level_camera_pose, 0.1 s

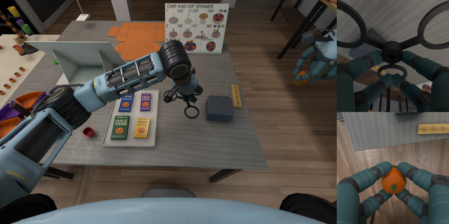R 418 307 331, 0 100 0, 15 0 99, 6, tips 20 -9 130, 19 14 130, -19 9 130, -19 -7 129. L 79 423 364, 29 91 30, -71 0 70, 20, tips 18 17 130, 19 -20 130, -19 -5 130, -19 5 130. Base. Head 0 57. Camera 657, 0 84 55, 100 1 0
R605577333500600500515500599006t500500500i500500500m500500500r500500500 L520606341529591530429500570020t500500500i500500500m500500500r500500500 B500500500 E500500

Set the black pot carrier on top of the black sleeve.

R604577333500600500515500599000t498520489i500469481m500471481r500526482 L519606342530591530429500570005t500482492i500530485m500527482r500473482 B513521529
